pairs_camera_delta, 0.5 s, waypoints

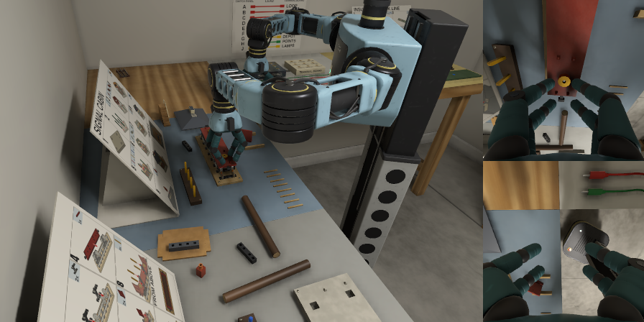R 48 -257 1212, -5 81 58, 94 -16 30, 57, tips 19 -37 119, 19 36 119, -19 36 119, -19 -36 119. L -42 -15 915, 2 89 46, 91 -20 36, 23, tips 18 19 131, 19 -20 131, -19 -19 132, -19 19 131. Base. Camera 588, 4 -82 -58

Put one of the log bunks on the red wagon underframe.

R: position x=+0 y=+0 z=+0 rotation rx=+0.1 ry=+0.0 rz=+0.0 grip=-1 thumb thumb_x=+0 thumb_y=+0 thumb_z=+0 index index_x=+0 index_y=+1 index_z=+0 middle middle_x=+0 middle_y=+0 middle_z=+0 ring ring_x=+0 ring_y=+0 ring_z=+0 | L: position x=+9 y=-3 z=+5 rotation rx=+1.5 ry=-27.9 rz=-19.8 grip=-1 thumb thumb_x=+0 thumb_y=+0 thumb_z=+0 index index_x=+0 index_y=+0 index_z=+0 middle middle_x=+0 middle_y=+0 middle_z=+0 ring ring_x=+0 ring_y=+0 ring_z=+0 | base forward=+0 left=+0 turn_left=+0.0
